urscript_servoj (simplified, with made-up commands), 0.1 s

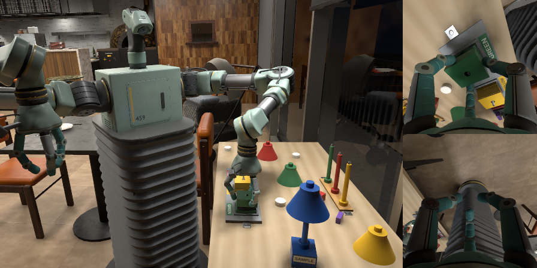R joints 126 74 -102 120 -118 131 -7, 354 -380 288, 0 0 -100, -99 -13 0, 33, tips 0 -25 147, 21 13 147, -21 12 147. L joints 97 35 -114 112 -115 79 -77, 451 149 61, 1 -4 -100, -66 -76 2, 59, tips 0 34 146, 34 -19 147, -35 -19 147. Torso joints 332. Base. Camera 1052 -424 559, -78 53 -32, 57 82 -3
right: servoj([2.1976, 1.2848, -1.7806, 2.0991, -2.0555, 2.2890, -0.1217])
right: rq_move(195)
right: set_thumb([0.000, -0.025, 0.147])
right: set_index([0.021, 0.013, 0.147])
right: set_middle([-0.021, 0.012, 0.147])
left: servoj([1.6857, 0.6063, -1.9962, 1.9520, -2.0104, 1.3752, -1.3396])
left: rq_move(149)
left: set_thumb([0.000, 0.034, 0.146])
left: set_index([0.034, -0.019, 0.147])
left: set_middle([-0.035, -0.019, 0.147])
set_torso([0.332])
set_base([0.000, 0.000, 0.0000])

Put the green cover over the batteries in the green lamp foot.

left: servoj([1.6738, 0.6037, -1.9942, 1.9485, -2.0170, 1.3650, -1.3315])
left: rq_move(176)
left: set_thumb([0.000, 0.031, 0.145])
left: set_index([0.014, -0.013, 0.142])
left: set_middle([-0.015, -0.014, 0.143])
set_base([0.000, 0.000, -0.0002])
